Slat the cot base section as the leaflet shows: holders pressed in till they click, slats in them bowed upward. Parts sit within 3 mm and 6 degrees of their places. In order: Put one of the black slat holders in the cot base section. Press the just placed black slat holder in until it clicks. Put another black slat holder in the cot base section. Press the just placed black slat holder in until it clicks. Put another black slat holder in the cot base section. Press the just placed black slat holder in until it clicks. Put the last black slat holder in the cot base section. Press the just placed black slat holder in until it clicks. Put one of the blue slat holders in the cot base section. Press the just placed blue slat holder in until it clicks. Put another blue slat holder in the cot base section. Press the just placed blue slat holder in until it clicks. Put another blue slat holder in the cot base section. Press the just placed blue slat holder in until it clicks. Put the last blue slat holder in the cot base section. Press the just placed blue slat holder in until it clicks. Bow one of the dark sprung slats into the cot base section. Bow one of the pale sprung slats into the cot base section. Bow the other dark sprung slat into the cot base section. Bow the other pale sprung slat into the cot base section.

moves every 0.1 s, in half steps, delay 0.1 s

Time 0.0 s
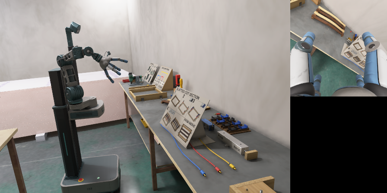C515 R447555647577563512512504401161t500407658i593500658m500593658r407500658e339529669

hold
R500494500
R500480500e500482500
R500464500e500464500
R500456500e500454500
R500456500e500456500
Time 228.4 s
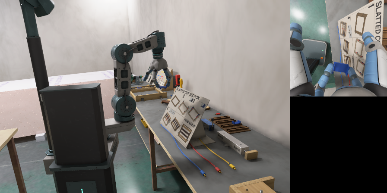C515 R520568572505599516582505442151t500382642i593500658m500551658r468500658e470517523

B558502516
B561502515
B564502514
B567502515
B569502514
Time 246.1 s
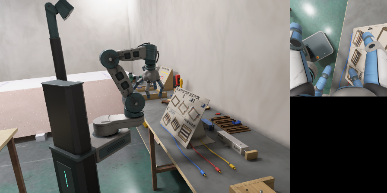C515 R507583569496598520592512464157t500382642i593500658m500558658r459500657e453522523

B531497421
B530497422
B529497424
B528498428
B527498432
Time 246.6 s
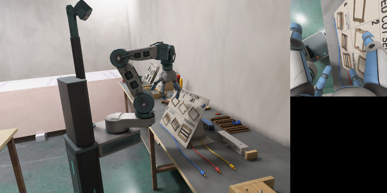C515 R532583555502598521577512438157t500382642i593500658m500558658r459500657e467522527

B525498436
B523498441
B520498449
R500500502 B517499455
B514499462
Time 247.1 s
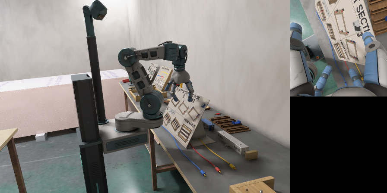C515 R548583540506598520561512422157t500382642i593500658m500558658r459500657e479522527

B512499469
B509499476
B505499485
R498498501 B502499493
hold
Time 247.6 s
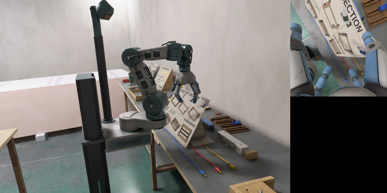C515 R553583533508598519554512417157t500382642i593500658m500558658r459500657e484522526

hold
hold
R520492520496498501500 B500500500
R546486542493494503500
R573482568489490504500
R589478582488486502500
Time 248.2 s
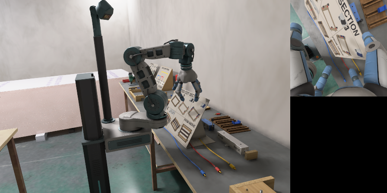C515 R557582537507598517555510417157t500382642i593500658m500558658r459500657e488521527

R595478588488484502500
R601484590488484502500
R603490589487484501500
R604498587489482500500
R603506585491482499500
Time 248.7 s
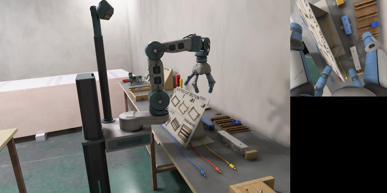C515 R582578559501600507566504425157t500382642i593500658m500558658r459500657e515517536

R605516580493480498500
R604528576497480497500
R604542572499478496500
R603560561503478497500
R595572554507478495500
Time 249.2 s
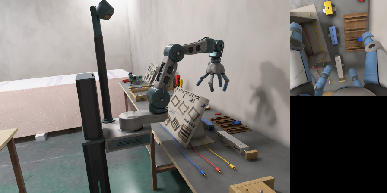C515 R609584579499600501578501437157t500382642i593500658m500558658r459500657e543524552

R586580540509480495500
R575584529511482494500
R563586519512482493500
R556586511513484495500
R547586506513486495500
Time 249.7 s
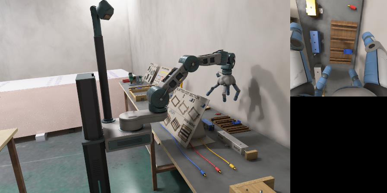C515 R629606589501600508588503453157t500382642i593500658m500558658r459500657e562541558

R539586502513488495500
R525574499509492495500
R514558497
R506540498
R504526499502500499500
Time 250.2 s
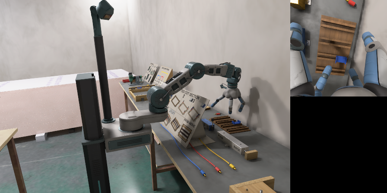C515 R637626590503599516592504461157t500382642i593500658m500558658r459500657e570550557

R501512497
R501504497
hold
hold
R505516502
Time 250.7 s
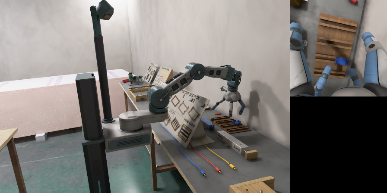C515 R638630590503599517592504461157t500382642i593500658m500558658r459500657e570551557

R510532503499500498500
R512540504
R510538503
R506536500
R504532500
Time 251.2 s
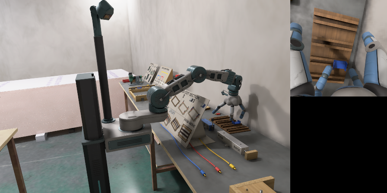C515 R640638591503599516592503461157t500382642i593500658m500558658r459500657e572556558

R500526500
R500520500
R500512500
hold
hold
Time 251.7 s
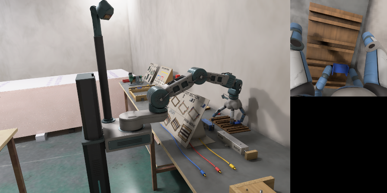C515 R640643591503599516592503461157t500382642i593500658m500558658r459500657e573558558

Rm500489500r508500501
hold
Rr507500500
Rm500493499r507500499
Rm500490499r510500498
Rm500487498r513500496
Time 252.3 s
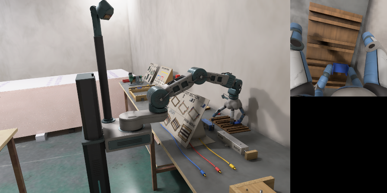C515 R640643591504599516592503461150t500382642i593500658m500551658r464500658e573558558

Rm500485497r515500495
Rm500482496r517500494
Rm500481496r518500493
hold
hold
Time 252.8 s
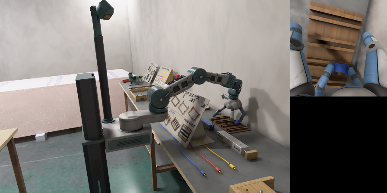C515 R640643591504599516592503461150t500382642i593500658m500550658r467500658e573558558

hold
R500480500
R500458500
R500432500
R495420504
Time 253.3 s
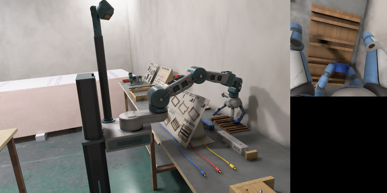C515 R640639591504599516592503461150t500382642i593500658m500551658r468500657e572557558

R480422525
R463432548
R442458578500498500500
R427482596
R420492605e454464548
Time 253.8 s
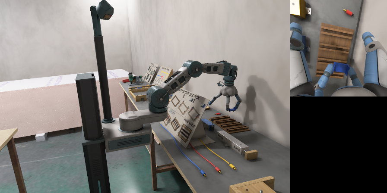C515 R633622600504599517592503461151t500382642i593500658m500551658r468500657e566546562

R420494605500498500500e456472547
R421494601
R418494606501496502500
R419494608
R421494603498498501500
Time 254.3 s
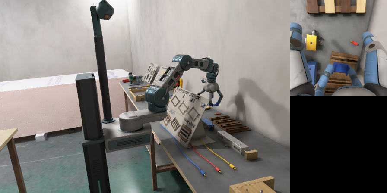C515 R612620628504599517593503463151t500382642i593500658m500551658r468500657e554539576

R421494603
R421494603500498500500
R434496590
R447498569
R465498548
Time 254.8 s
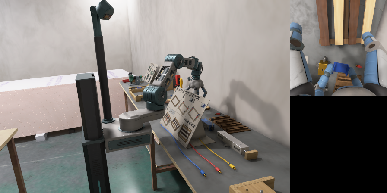C515 R592619654503599516593503464151t500382642i593500658m500551658r469500657e544539591

R477498530502498499500
R489498515
hold
R500500500500500500500
hold
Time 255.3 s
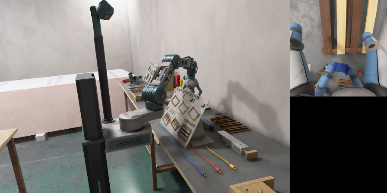C515 R586618662503599517594503465151t500382642i593500658m500551658r469500657e541539595

hold
R500498500 B499500502
B497500508
B494500516
B491500525
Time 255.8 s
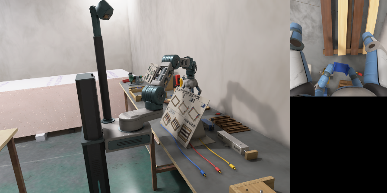C515 R584618663503599517594503466151t500382642i593500658m500551658r469500657e540539596

R496500501 B489500533
B486499540
B483499547
B480499553
R498498500 B478499559
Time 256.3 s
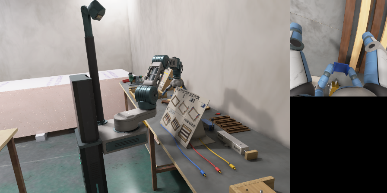C515 R555619678500599517598503481151t500382642i593500658m500551658r469500657e524539604

B476499565
B474498570
B473498574
B472498576
R500500500 B471498578
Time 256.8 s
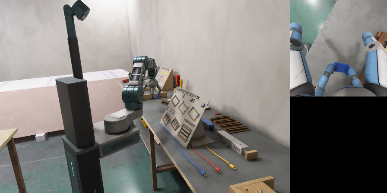C515 R501618693496599516600503507151t500382642i593500658m500551658r469500657e491539613

B470498580
B470498582
B470498582
B470498581
B471498578
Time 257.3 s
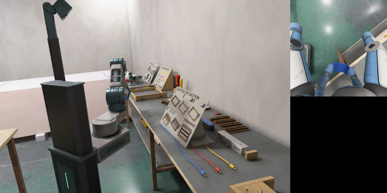C515 R434619692491599514593503537151t500382642i593500658m500551658r469500657e450539613

B472498576
B473498572
B475498568
R503498499 B477498562
B479498556
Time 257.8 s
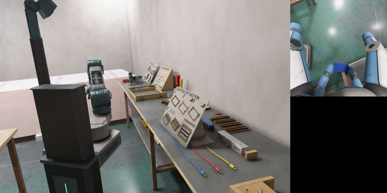C515 R378618673488599511579503561151t500382642i593500658m500551658r469500657e414539601

B481499549
R502500501 B484499543
B487499537
R501500501 B490499530
R503500500 B492499521
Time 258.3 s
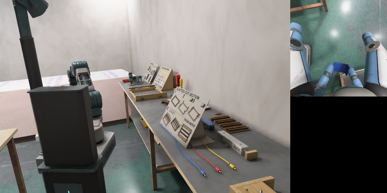C515 R347618654486599509567503574151t500382642i593500658m500551658r469500657e393539589

R504500502 B495499513
R504500502
B504499502
B509499504
B515499509
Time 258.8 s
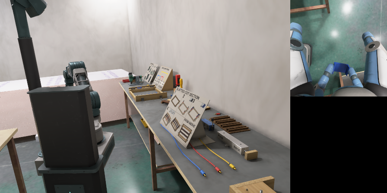C515 R343618652486599509565503576151t500382642i593500658m500551658r469500657e389539586

B521500514
B527500518
B532500520
B537500522
R498500501 B543501526
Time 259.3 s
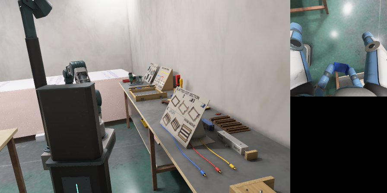C515 R337618662485599508562503578151t500382642i593500658m500551658r469500657e387539597

B548501528
B552502529
B556502530
B559502531
B563503532
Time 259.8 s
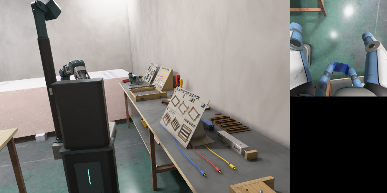C515 R321618682484599507554503584151t500382642i593500658m500551658r469500657e378539620

B566503534
B568503533
B570503532
B572503533
B573503533
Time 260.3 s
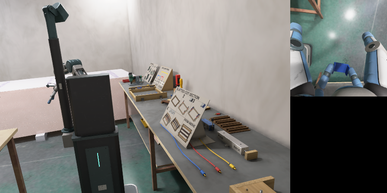C515 R298618705484599505543503590151t500382642i593500658m500551658r469500657e362539651

B573503533
B573503533
B572503532
B571503531
B570503530
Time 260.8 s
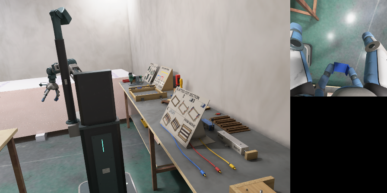C515 R271618727483599502531503595151t500382642i593500658m500551658r469500657e342539682

B568503530
B566502529
B563502527
R502500500 B559502526
B556502525
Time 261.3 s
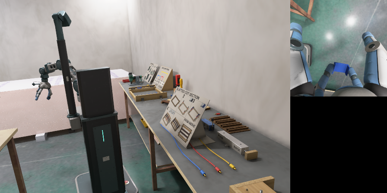C515 R245619744483599500520503598151t500382642i593500658m500551658r469500657e320539708

B552502522
B547502520
B542501518
R502498500 B537501515
B532501514
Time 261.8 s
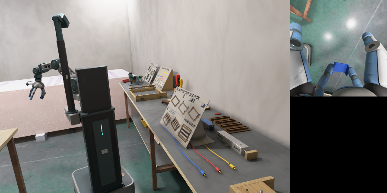C515 R224619755483599499511503599151t500382642i593500658m500551658r469500657e301539726

B526501511
B521501508
B515501505
B509501503
hold
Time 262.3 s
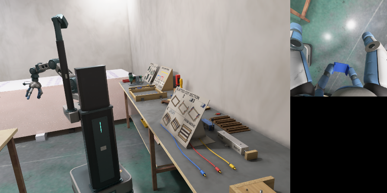C515 R215619759483599498508503600151t500382642i593500658m500551658r469500657e292539734

hold
hold
hold
hold
hold
